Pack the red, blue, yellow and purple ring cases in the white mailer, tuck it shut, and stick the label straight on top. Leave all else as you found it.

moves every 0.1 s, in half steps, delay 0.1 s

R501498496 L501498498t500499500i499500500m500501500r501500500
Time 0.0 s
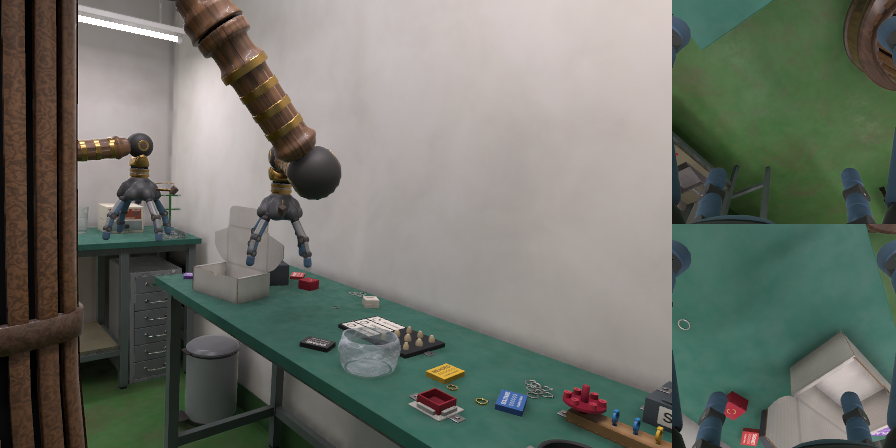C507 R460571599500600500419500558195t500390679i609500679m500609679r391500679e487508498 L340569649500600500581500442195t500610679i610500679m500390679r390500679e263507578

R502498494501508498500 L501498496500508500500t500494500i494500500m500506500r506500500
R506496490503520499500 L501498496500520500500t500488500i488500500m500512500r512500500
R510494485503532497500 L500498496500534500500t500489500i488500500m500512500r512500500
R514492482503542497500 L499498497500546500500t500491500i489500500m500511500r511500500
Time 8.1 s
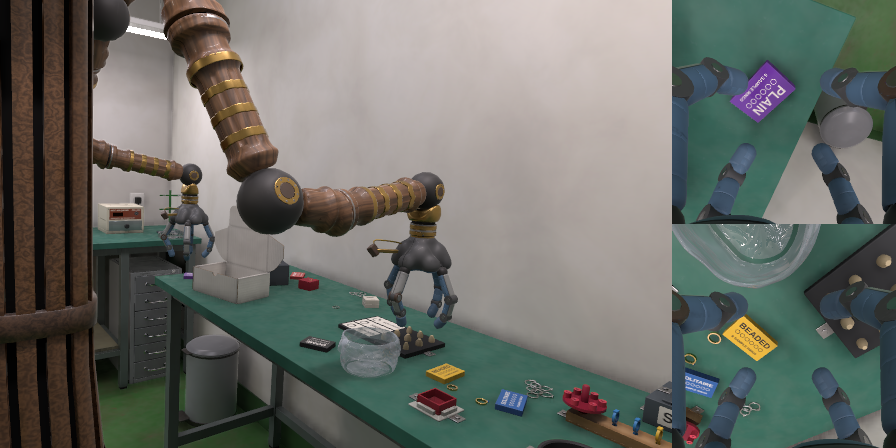C507 R554587517501600499572500569092t500444679i556500679m500556679r444500679e475518449 L368592691500600500402500479092t500556679i556500679m500444679r444500679e290496626

R554524451502504501500
R534516468500504500500
R518506481
R506502490
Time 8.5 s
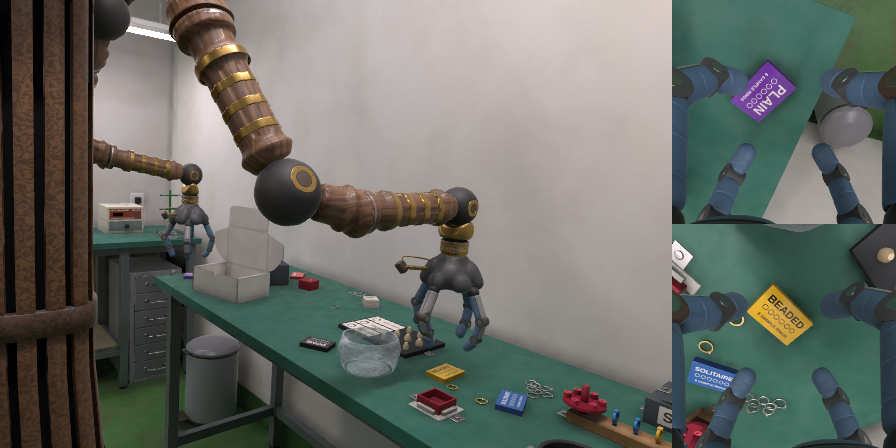C507 R565592508500600500574500567092t500444679i556500679m500556679r444500679e480515448 L369592691500600500402500479092t500556679i556500679m500444679r444500679e290496626

hold
hold
hold
R500516500 L507508492
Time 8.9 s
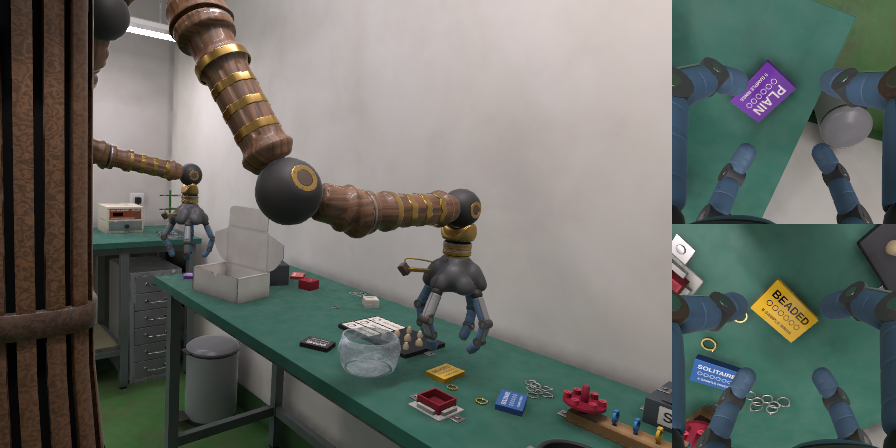C507 R565592507500600500574500567092t500444679i556500679m500556679r444500679e480515447 L369592691500600500402500479092t500556679i556500679m500444679r444500679e290496626

R500536500 L518520488
R500552500 L529532481
R498558499 L532542478
R498552499e506500511 L525546480
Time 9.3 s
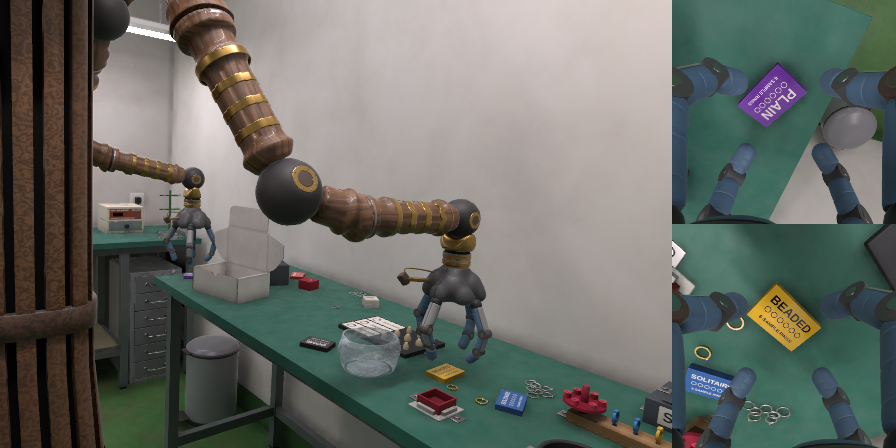C507 R566601507500600500574500567092t500444679i556500679m500556679r444500679e480515450 L373598688500600500402500479092t500556679i556500679m500444679r444500679e295499626

R498542499e508498507 L514546486
R498532499 L505538493
R498522499 L501532496
R499510497 L498524499
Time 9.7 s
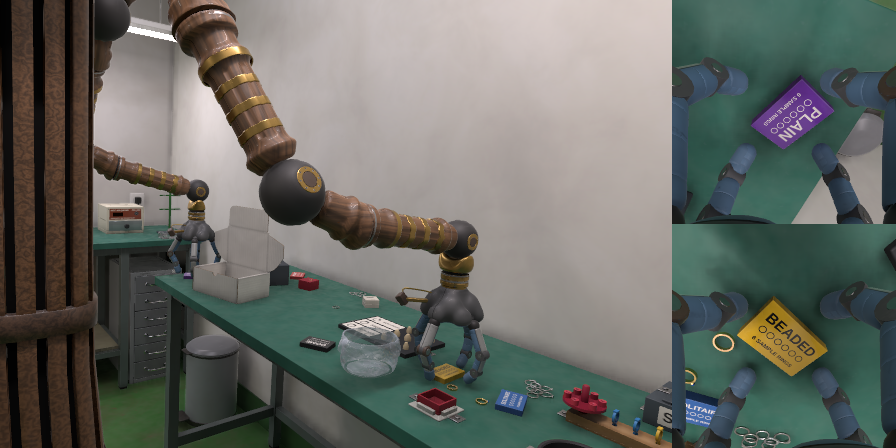C507 R566610508500600500574500567092t500444679i556500678m500556678r444500679e481515452 L376607686500600500402500479092t500556679i556500679m500444679r444500679e299503625

L498518499
R499508497500502500500i500500501 L501510498
hold
Rm499501501r499500501
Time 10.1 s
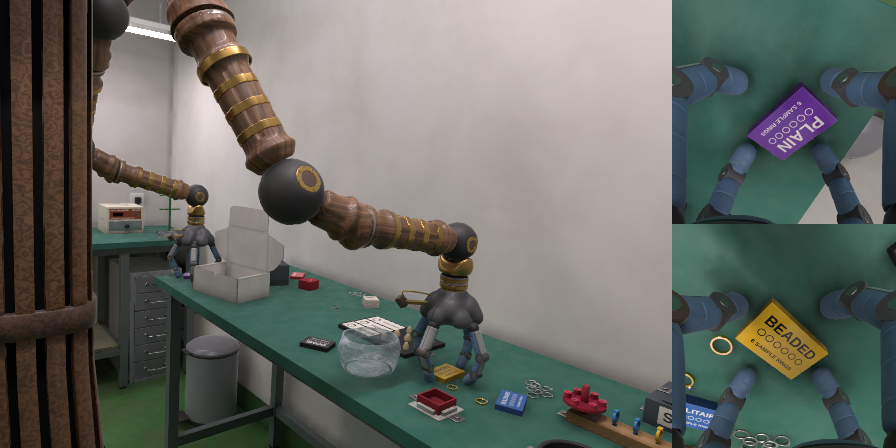C507 R566610507500600500575500566092t500444679i556500678m501556678r444500678e481515452 L376610686500600500402500479092t500556679i556500678m500444679r444500679e300503625

R498508499500500500500
Lm500499501r499499501
Rt500502501i498501501m499498501r502500501 Lt500497500i498500501m500502501r502500501
R499506497t500508500i492500500m499492500r507500500 L501504498t500491500i492500501m500508501r508500501
R499504497t500512500i488500500m500488500r512500500 L501502498t500487500i489500500m500512500r512500500
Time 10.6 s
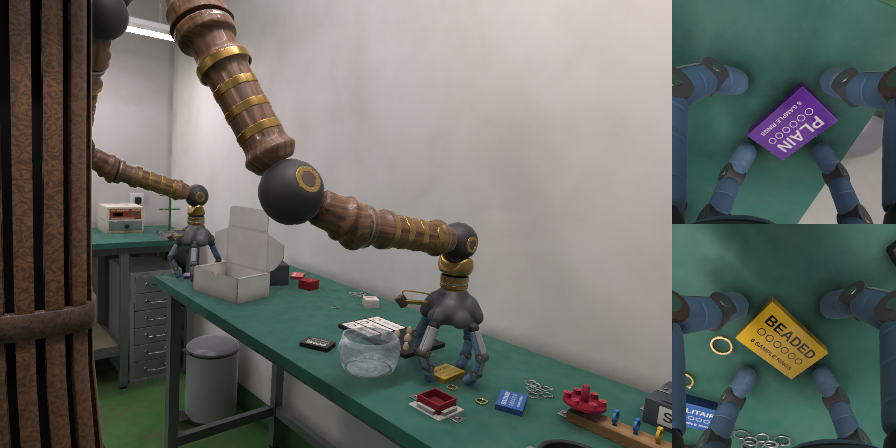C507 R566610507500600500575500567090t500445679i556500679m500555679r445500679e481515452 L376610686500600500402500479088t500553679i556501679m500446679r445501679e300503625

Rt500513500i487500500m500487500r512500500 Lt500487500i487499500m500513500r513499500
R496504499t500513500i487500500m500487500r512500500 Lt500487499i486499499m500513499r514499499
R497504497t500503500i486501500m500499500r512500500 L500502496t500500499i487499499m500500499r514499499
Rt500500499i486500499r513500500 Lt500501499i487500500r514500499
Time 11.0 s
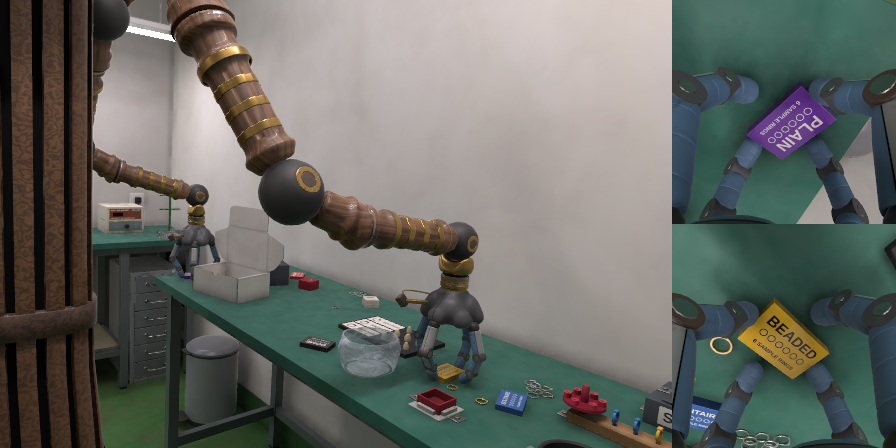C507 R566610507500600501575500567071t500456680i542500680m500547680r459500679e481515452 L376610686500600500402500479071t500544680i541500679m500454680r458500680e300503625

Ri486500500r513500500 Li488500500r500500499
Rt500506498i498500498m500493498r501500498 Lt500496499i500500499m499504499r503500498
Rt500510497i498500497m499489497r502500497 Lt500492498i500500498m500509498r505500498
Rt500513496i494500495m500484495r505500495 Lt500490497i496500496m500513496r511500496
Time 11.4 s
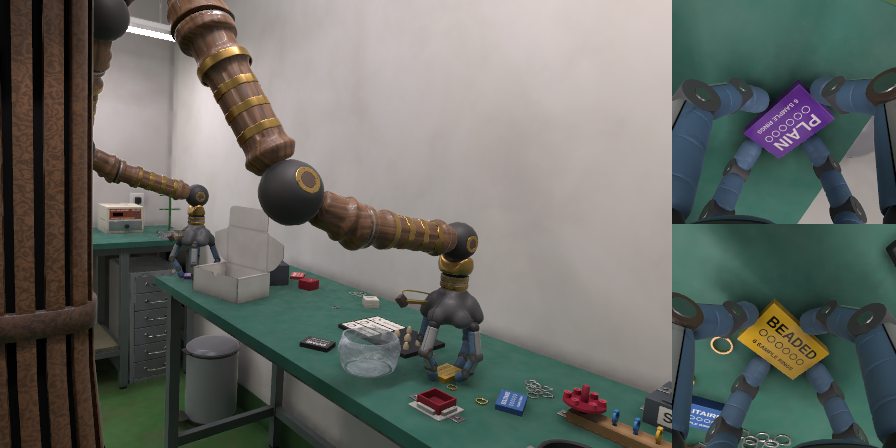C507 R566610507500600500575500566070t500456679i534500678m500547679r466500678e480516452 L376610686500600500402500479071t500545679i534500678m500454679r461500678e300503625

Rr507500496 Lt500490497i493500496m500514496r511500496
Rt500511497r506500498
R499500497 L499498497i498500499r508500497
R499484497i495500498 L499482497
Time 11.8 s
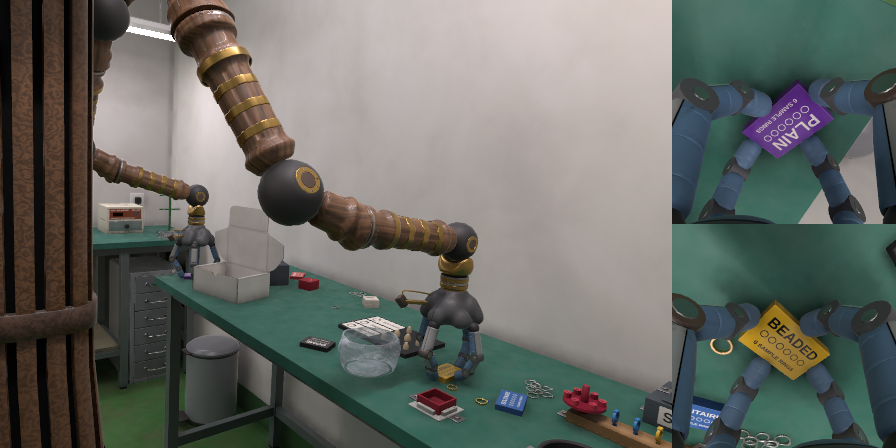C507 R566610507500600500575500567069t500458679i533500677m500546679r467500677e480516451 L376610686500600500402500479069t500544679i529500675m502455678r463500678e300503625

R498462499 L494462498
R496432499 L480436503
R490412503e503494482 L462418502
R464418525500494500500 L449410486500502500500
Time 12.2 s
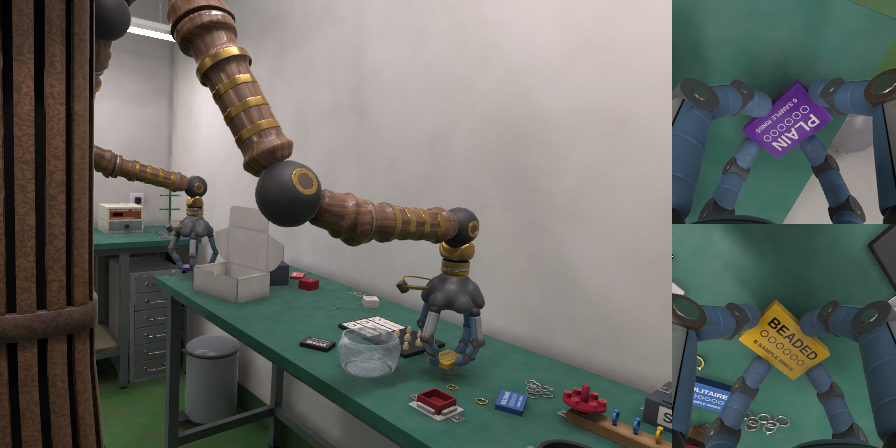C507 R565597508501600500575499566069t500458679i533500677m500546679r467500677e479516448 L372597687500600500402500479069t500544679i529500675m502455678r463499678e293499624

R434440551499486502500 L444410469500504500500e430460481
R414468569499482502500 L446424451498508499500e431462473
R408486575499482502500 L454442443498510499500m497513496r507501498e443472464
R404494578499482502500 L469460449497508501500e468496457
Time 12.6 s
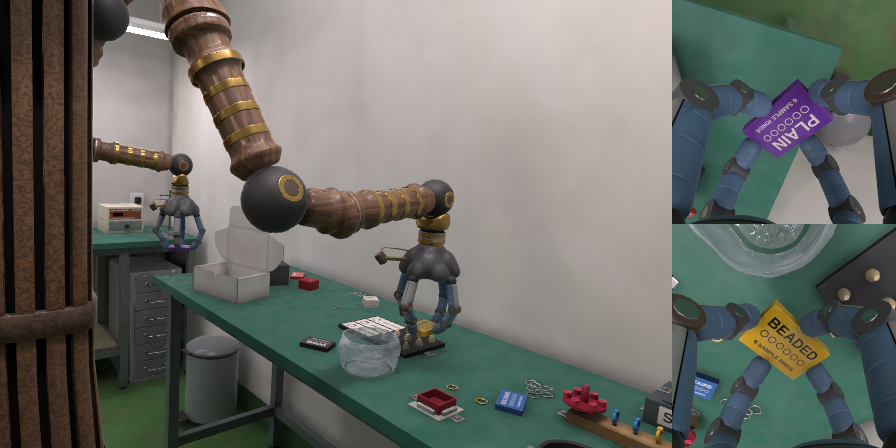C507 R548588522500600500566500575069t500458679i533500677m500546679r467500677e472520451 L361581677501600501401501484069t500544679i529500675m502455678r463500678e277491617

R407496577500480500500 L480474464e488516459
R408496575500480500500 L491488479e501516477
R408494575499482502500i496500499m500484495 Le502506494
R405494576501482503500
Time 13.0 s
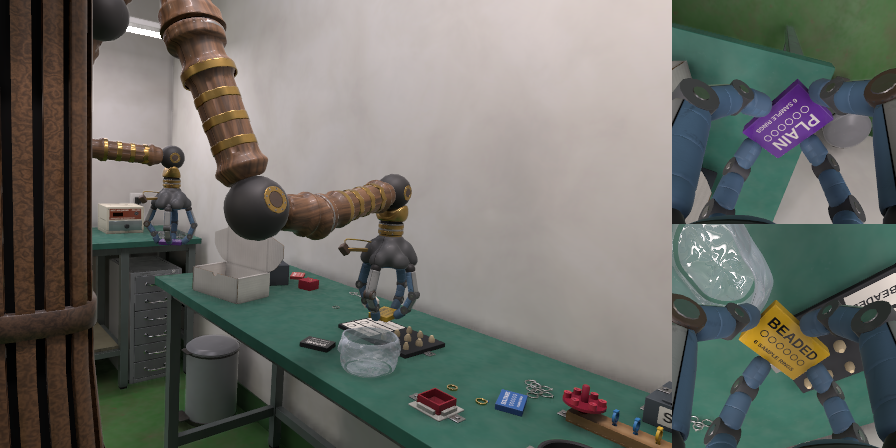C507 R528587540500600500555500584069t500458679i533500677m500546679r467500677e465524457 L358577673500600500401500485069t500544679i529500675m501455678r463500678e275494610

R406496574502482501500
R406494574500482500500e489508532
R406494574500482500500e499504534
R408494575501482503500
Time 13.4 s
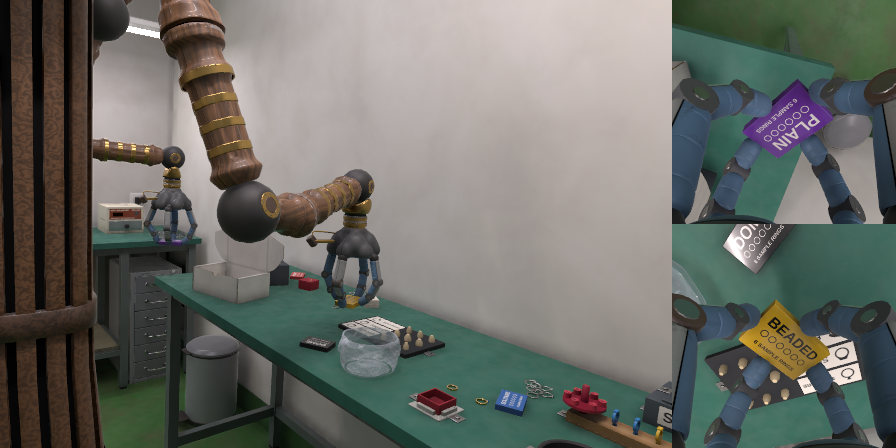C507 R507586557501600500543500590069t500458679i533500677m500546679r467500677e462526464 L358578673500600500401500485069t500544679i529500675m501455678r463500678e275494611

R408494575501480503500
R408494573502480501500
R408494573502482501500
R409494571502482501500e537484547
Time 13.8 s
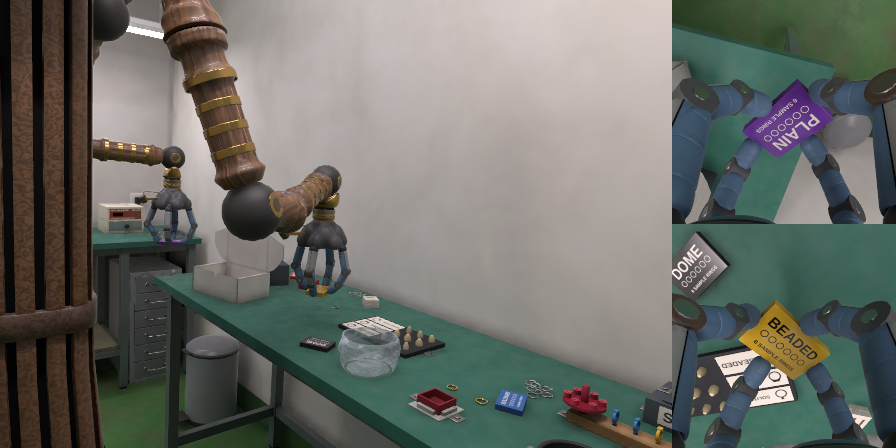C507 R487585575500600500529500596069t500458679i533500677m500546679r467500677e462526474 L358578673500600500401500485069t500544679i529500675m501455678r463500678e275494611

R412494570502482501500t500511496r506501497e576466547
R412494568502482501500e583458561
R414494571502482501500e561462574
R412494570502482501500e548458586
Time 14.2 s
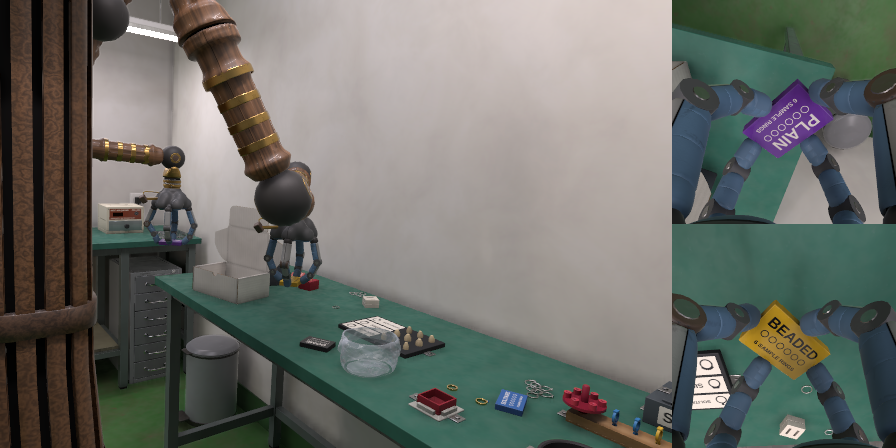C507 R468584591501600499516501599069t500458679i533500677m501546679r468501676e477519488 L358578673500600500401500485069t500544679i529500675m501455678r463500678e275494611

R411492572504484501500e538456593
R411492572503482503500e529454600
R409494571501482503500e504460603
R410492574502482501500e479468601
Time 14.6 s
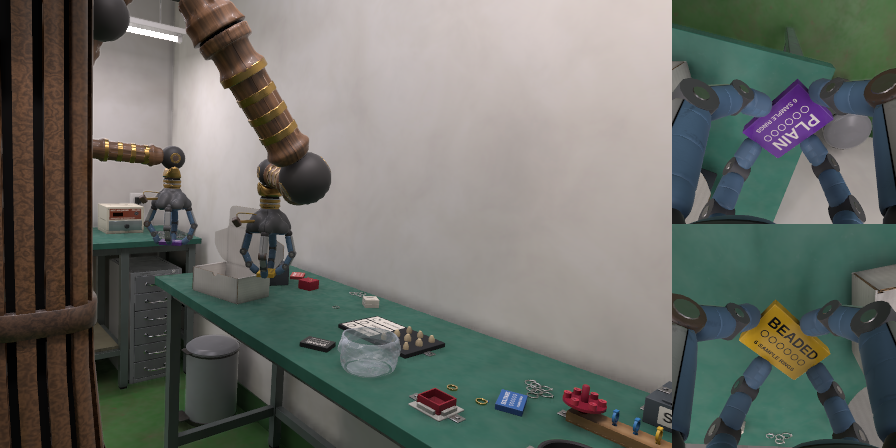C507 R448583608501600499502501600069t500458679i533500677m501546679r468501676e482509510 L358578673500600500401500485069t500544679i529500675m501455678r463500678e275494611

R409492576504482501500e465470598 Li498500499r507502498
R409494576503482503500e459468598
R412496579503482503500e450464598
R423500579504486501500e436470591
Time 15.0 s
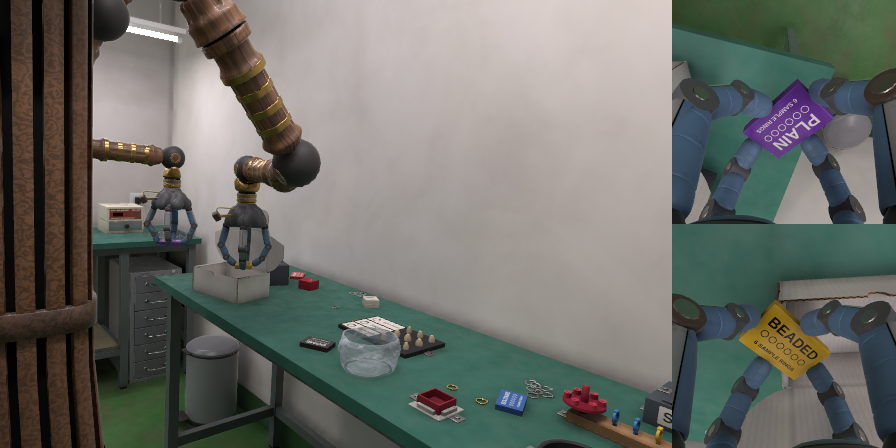C507 R427582626500600499488501599069t500458679i533500677m501546679r468501676e473502533 L358578673500600500401500485069t500544679i528500674m501455678r462500678e275494611

R437504578
R453506563
R471504545i496501499m498483495r505500498
R489502523
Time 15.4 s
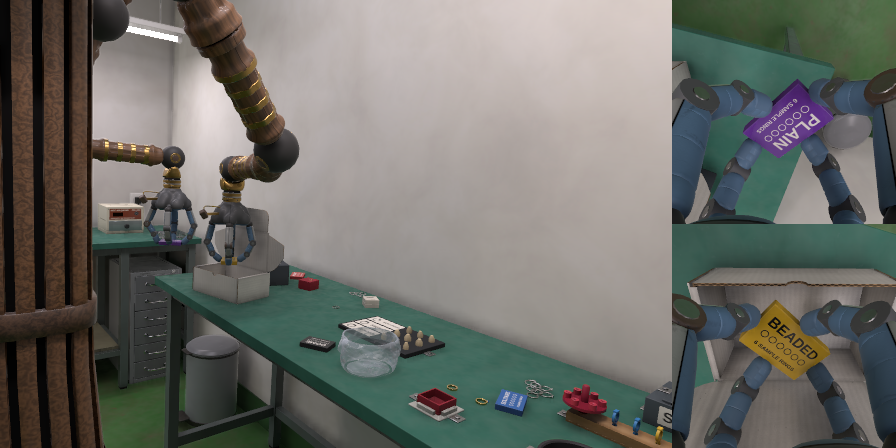C507 R416583640500600499485501599069t500458679i533500677m501546679r468501676e460496547 L358578673500600500401500485069t500544679i528500674m501455678r462500678e275494611

R501500507
hold
R503498497
hold
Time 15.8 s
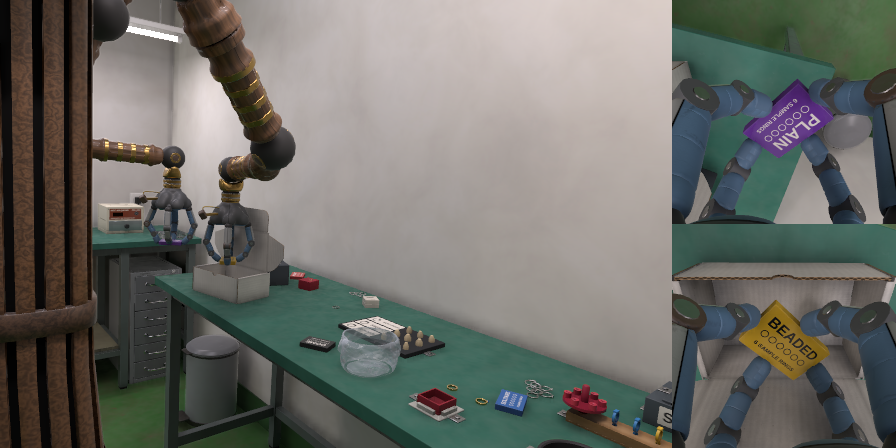C507 R416584642500600500486500599069t500458679i533501678m500546679r468500676e460496548 L358578673500600500401500485069t500544679i528500674m501455678r462500678e275494611

hold
Lt501490497r507500498
R503498497
hold
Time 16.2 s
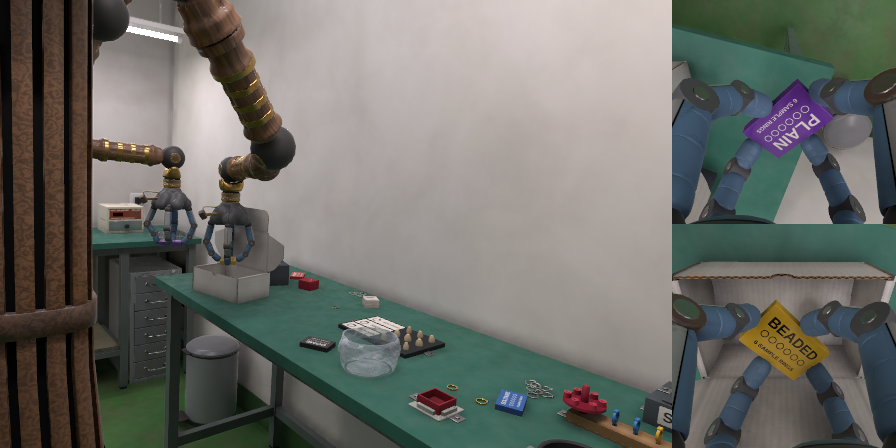C507 R416584642500600500486500599069t500458679i533501678m500546679r468500676e460496548 L358578673500600500401500485069t500544679i528500674m501455678r462500679e275494611

hold
hold
R502512501
R503530503
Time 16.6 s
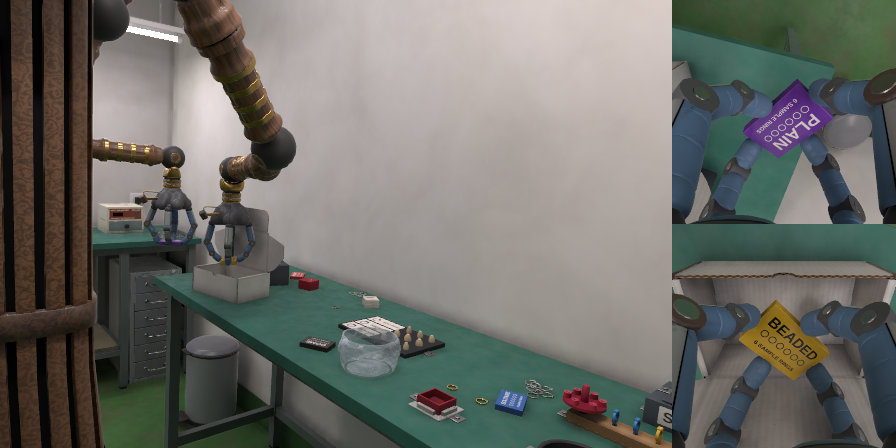C507 R416585642500600500486500599069t500458679i533501678m500546679r468500676e459496548 L358578673500600500401500485069t500544679i528500674m501455678r462500679e275494611

R503546503497500503500
R504556501493500506500
R503558499491500507500m500483494r505501498
R501554498489500506500
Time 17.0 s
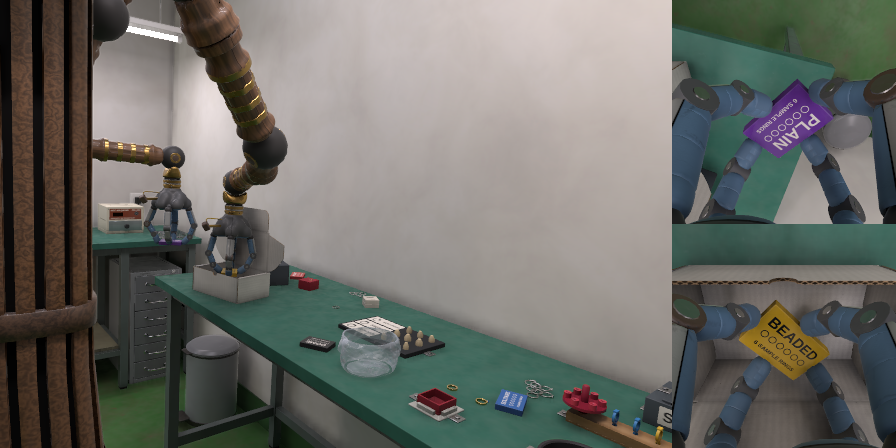C507 R417597643496600495486505599069t500458679i533501678m500546679r468500676e452495552 L358578673500600500401500485069t500544679i528500674m501455678r462500679e275494611

R499542497491500505500
R499530497496500505500
R501522496
R502518494
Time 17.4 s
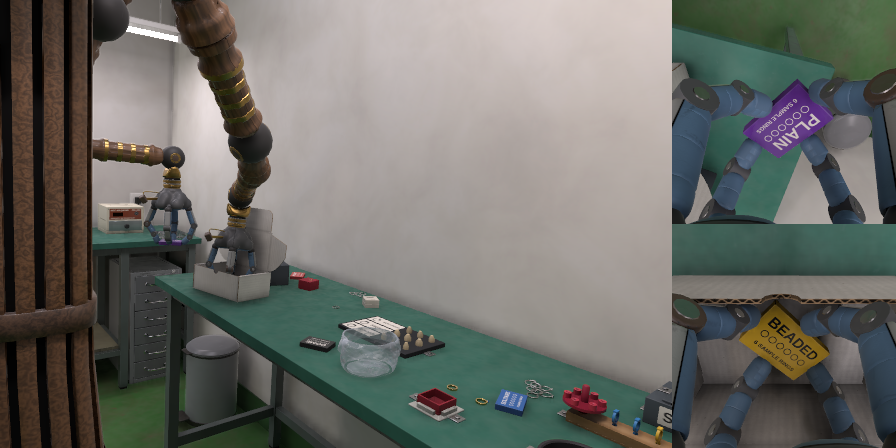C507 R417605643493599490485509599069t500458679i533500678m500546679r468501676e443492557 L358578673500600500401500485069t500544679i528500674m501455678r462500679e275494611

hold
R501500496
hold
hold
hold
